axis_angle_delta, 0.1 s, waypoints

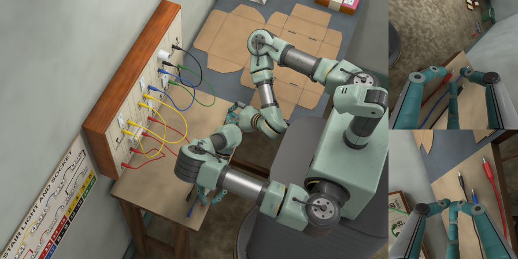R 430 -169 65, 72 -29 -63, -29 70 -66, 1, tips 0 -14 147, 3 -2 141, -6 4 143. L 382 166 41, -1 71 -71, -1 71 71, 31, tips 0 23 146, 21 -12 147, -20 -12 147. Base. Camera 155 766 1660, 20 -45 -87, -91 -41 0

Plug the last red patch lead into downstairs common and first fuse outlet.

right position: 0.0 0.0 0.0; rotation: 0.04 0.20 -0.98 0.4; gripper: 0.0; thumb: 0.0 0.1 0.0; index: -0.5 0.1 -0.2; middle: 0.9 -0.6 -0.6
left position: 0.5 0.2 -1.4; rotation: -0.99 -0.04 0.10 7.3; gripper: 2.2; thumb: 0.0 -0.5 -0.1; index: -0.6 0.4 -0.2; middle: 0.7 0.4 -0.3
base: 0.0 0.0 0.0
